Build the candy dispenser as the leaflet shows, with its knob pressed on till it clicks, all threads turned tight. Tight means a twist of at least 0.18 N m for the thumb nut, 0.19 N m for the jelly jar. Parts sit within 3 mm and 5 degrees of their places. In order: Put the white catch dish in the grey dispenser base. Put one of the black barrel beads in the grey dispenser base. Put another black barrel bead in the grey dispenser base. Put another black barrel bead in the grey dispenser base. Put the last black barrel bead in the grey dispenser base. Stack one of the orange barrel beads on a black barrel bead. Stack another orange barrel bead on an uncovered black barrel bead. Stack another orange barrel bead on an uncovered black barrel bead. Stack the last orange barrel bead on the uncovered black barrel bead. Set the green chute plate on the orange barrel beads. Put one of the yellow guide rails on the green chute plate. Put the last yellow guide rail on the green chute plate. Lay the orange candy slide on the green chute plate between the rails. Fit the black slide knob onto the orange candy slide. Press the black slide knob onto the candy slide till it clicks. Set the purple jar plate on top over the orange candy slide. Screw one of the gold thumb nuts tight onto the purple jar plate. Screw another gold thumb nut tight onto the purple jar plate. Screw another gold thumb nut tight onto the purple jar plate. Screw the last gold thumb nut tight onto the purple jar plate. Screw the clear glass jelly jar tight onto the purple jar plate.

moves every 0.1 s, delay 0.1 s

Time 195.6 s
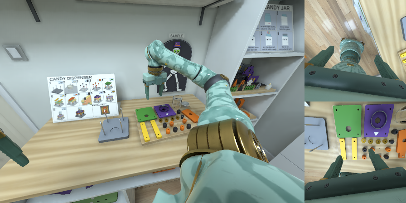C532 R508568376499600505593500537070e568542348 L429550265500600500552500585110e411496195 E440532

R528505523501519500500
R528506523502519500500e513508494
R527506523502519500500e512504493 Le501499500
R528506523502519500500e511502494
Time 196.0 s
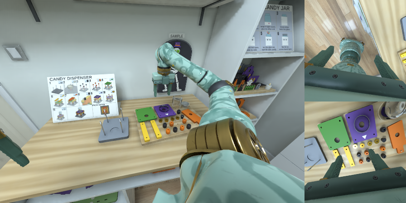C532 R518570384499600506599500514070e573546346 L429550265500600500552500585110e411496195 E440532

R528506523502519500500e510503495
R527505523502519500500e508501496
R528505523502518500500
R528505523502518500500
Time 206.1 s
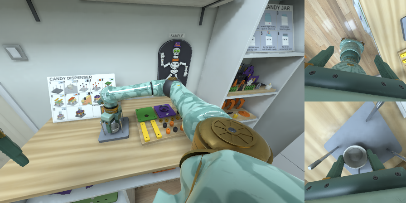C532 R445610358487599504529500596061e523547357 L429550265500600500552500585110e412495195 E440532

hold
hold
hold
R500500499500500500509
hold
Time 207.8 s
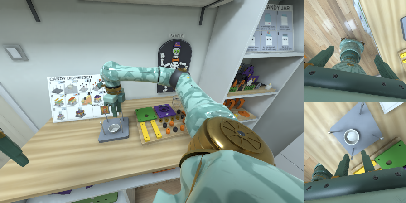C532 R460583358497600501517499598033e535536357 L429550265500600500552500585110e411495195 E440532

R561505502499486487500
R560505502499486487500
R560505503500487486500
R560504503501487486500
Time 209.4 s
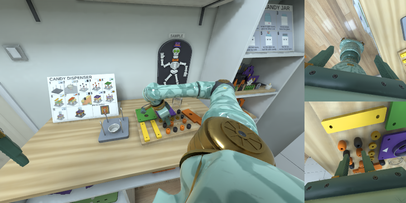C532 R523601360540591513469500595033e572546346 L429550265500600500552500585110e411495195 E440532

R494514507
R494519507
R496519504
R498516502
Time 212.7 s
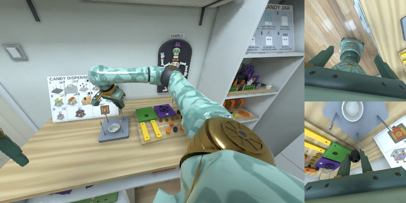C532 R455580373513591539405500533026e520534356 L429549265500600500552500585110e412495195 E440532

hold
R498501511
R496503520501500500500
R496507518
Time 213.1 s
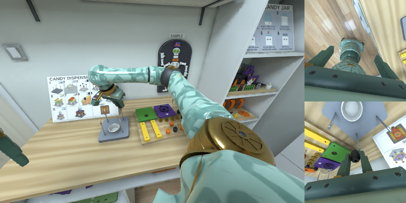C532 R454581378514591539406500533026e519535356 L429549265500600500552500585110e412495195 E440532

R498509509
R499509502
R500509500
R500512499
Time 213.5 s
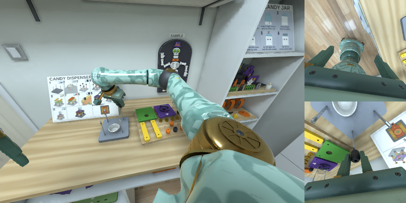C532 R454585380513591540405500533026e518537356 L429549265500600500552500585110e412495195 E440532

R501516500
R501522500
R501527500
R501530500
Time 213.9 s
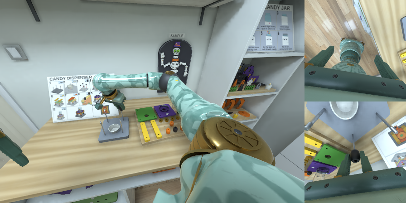C532 R454594380513591540405500533026e518542356 L429549265500600500552500585110e412495195 E440532

R501530499
R501529499
R500528499
R500523500
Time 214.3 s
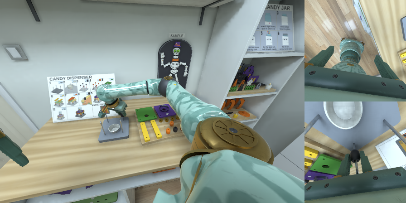C532 R454606380514591540405500532026e518547356 L429549265500600500552500585110e412495195 E440532

R500516500
R501507500
R501502499
hold
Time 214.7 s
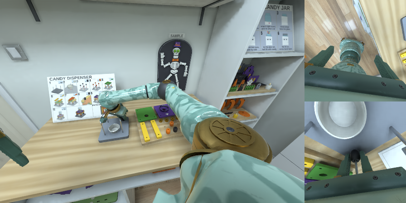C532 R454610380513590540405499532026e517549356 L429549265500600500552500585110e412495195 E440532

hold
R501501499499501500510
R501501499500501500507
R501501499500500500500
hold
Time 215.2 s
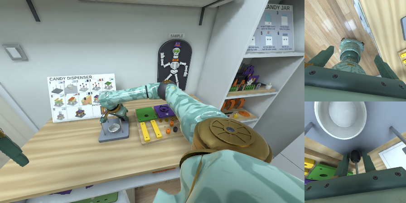C532 R454611380514590540406499533033e517549356 L429550265500600500552500585110e412495195 E440532

R500491500
R500477500
R500462500
R501451500
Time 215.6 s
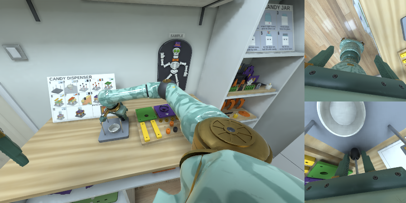C532 R454605380513591540405499533033e518546356 L429549265500600500552500585110e412495195 E440532

R502446500
R505445501500501499500
R517457503500504499500
R535477507500507500500
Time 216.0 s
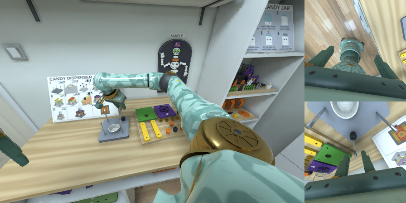C532 R455583380514591540406499534033e521537356 L429550265500600500552500585110e412495195 E440532

R548496510500509500500
R553507511500510499500
R554512510499511499500
R553514510499511499500
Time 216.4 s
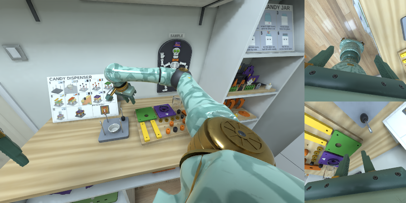C532 R474582384519591538411499545033e538538357 L429549265500600500552500585110e411495195 E440532

R554514510500511500500
R554513510500511500500
R553513510500511500500
R553513510500511499500
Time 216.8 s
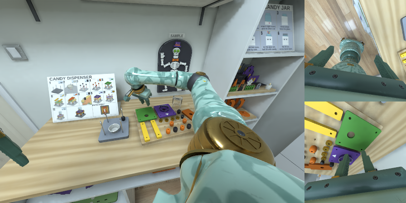C532 R500588388525591534420499560033e556541353 L429549265500600500552500585110e412495195 E440532

R553513510500510499500
R552512510499510500500
R552513510500511500500
R552513510500511500500
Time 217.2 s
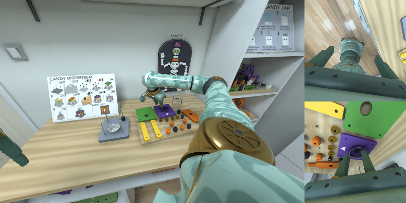C532 R519593392529591529429500570033e571544347 L429549265500600500552500585110e412495195 E440532

R553513510500510500500e530507482
R552512509500510500500e527508482
R547511508500509500500e521507485
R538508507500508499500e516503487
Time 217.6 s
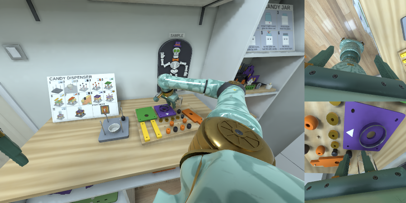C532 R541599395533591525440500580033e582546339 L429549265500600500552500585110e412495194 E440532

R525505505500505499500e509503493
R512503502
hold
hold
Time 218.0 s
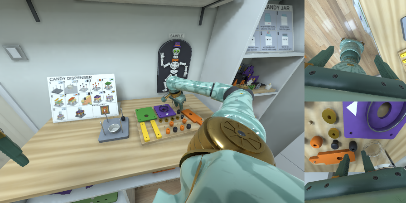C532 R549602397535591522445501583033e584548337 L429550265500600500552500585110e411495195 E440532

hold
R501510498501500500500
R502521497
R502523498501500500500
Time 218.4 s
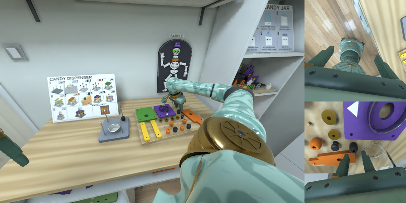C532 R550606396535591523445500583033e585548337 L429550265500600500552500585110e412495195 E440532

R501519499
R500511500
hold
hold
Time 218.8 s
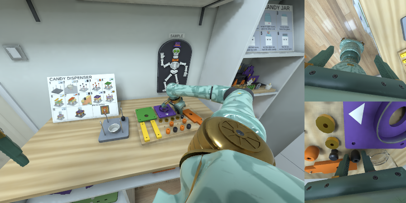C532 R550611396535591523445500583033e584548337 L429550265500600500552500585110e412495195 E440532

R500499499500500500484
hold
hold
hold
R501497500
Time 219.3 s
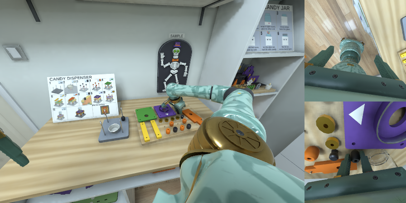C532 R550611396535591523445500583026e584548337 L429550265500600500552500585110e411495195 E440532

R500484500
R500468500
R500455499e502499498
R498448499e499498500
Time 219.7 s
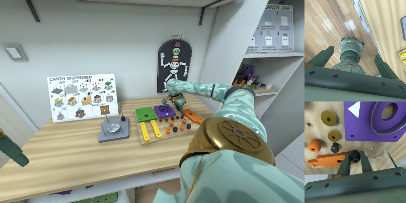C532 R550600396535591524445500583026e585547336 L429550265500600500552500585110e411495195 E440532

R487453496500498500500
R474463493500496499500
R460479489500494499500
R449491487500492500500
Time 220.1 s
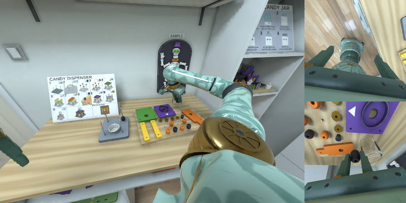C532 R540584394534590526441499580026e581544340 L429550265500600500552500585110e411495195 E440532

R445498486499491500500
R444498485499491500500
R444498485499491500500
R445498485500491501500
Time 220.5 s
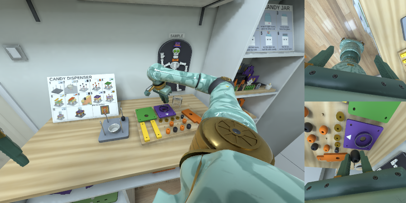C532 R514583388530590530430500571026e567543349 L429550265500600500552500585110e412495195 E440532

R446498485500491501500
R446498485500491501500
R445498486500491500500e457494512
R445498486500491500500
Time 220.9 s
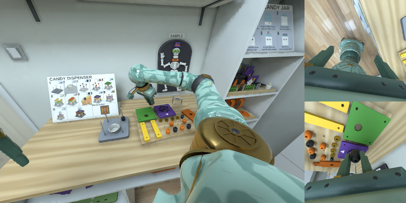C532 R494583383526591533422500563026e550542355 L429550265500600500552500585110e412495195 E440532

R445497486500491501500
R445498485500491501500
R445498485500491501500
R446498485500491501500
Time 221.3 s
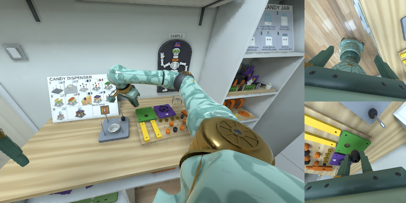C532 R467582377521591536414500551026e530540357 L429550265500600500552500585110e412495195 E440532

R445498485500491501500
R444498486500491501500
R445498486500491501500
R447498486500491501500
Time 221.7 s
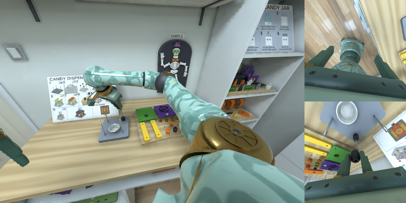C532 R447582372517591538409500541026e509540354 L429550265500600500552500585110e412495195 E440532

R454498488501492501500
R465498491501494501500
R482499495
hold
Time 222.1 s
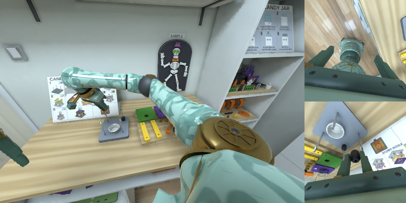C532 R432581368514591540406500533026e496541348 L429550265500600500552500585110e412495195 E440532

R501499501
hold
R500499502
R497500511
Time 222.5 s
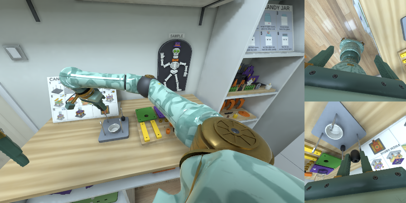C532 R432581369513591540406499533026e496541348 L429550265500600500552500585110e412495195 E440532

R494502520500499500500
R495505519
R498508511
R500508504
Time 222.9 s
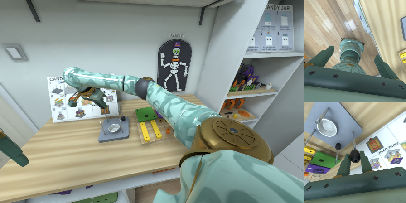C532 R430583375513591540405500533026e494544347 L429550265500600500552500585110e412495195 E440532

R500508501
R500511500
R500516500
R501523500
